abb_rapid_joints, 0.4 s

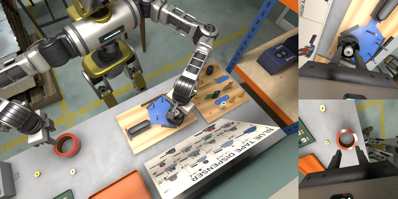R joints 113 103 -97 129 -84 105 -45, 264 -405 1005, 0 0 -100, -96 29 0, 44. L joints 82 22 -80 88 83 -95 164, 467 57 937, -1 -2 -100, -99 -15 1, 37. Torso joints 402. Base. Camera 653 -209 1659, -38 26 -89, 61 79 -3
T_ROB_R: MoveAbsJ [112.8,102.5,-96.7,129.2,-83.9,105.1,-45.5], vmax, fine, tool0;
T_ROB_R: g_MoveTo 44.1;
T_ROB_L: MoveAbsJ [81.5,21.8,-80.4,88.2,82.8,-95.1,164.0], vmax, fine, tool0;
T_ROB_L: g_MoveTo 37.3;
Set_torso [402.2];
Set_base [0.0,0.0,0.0];

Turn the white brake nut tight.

T_ROB_R: MoveAbsJ [112.8,102.5,-96.7,129.2,-84.0,105.0,-45.5], vmax, fine, tool0;
T_ROB_L: MoveAbsJ [81.6,21.6,-80.5,87.7,83.1,-95.2,151.3], vmax, fine, tool0;
T_ROB_L: g_MoveTo 20.3;
